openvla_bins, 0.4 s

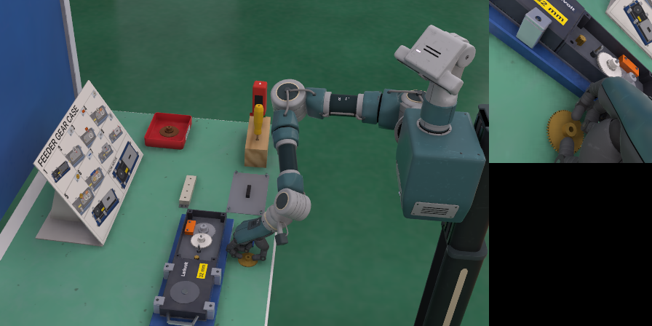R 7 258 1707, -4 79 61, -99 -10 7, 13, tips 17 27 106, 17 67 107, 7 44 74, -10 40 66, -21 39 59. Base. Camera 1236, 3 -80 -60

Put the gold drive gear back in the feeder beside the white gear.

128 128 128 128 128 128 15 128 132 128 128 125 128 128 128 128 128 128 128 128 128 128 128 128 128
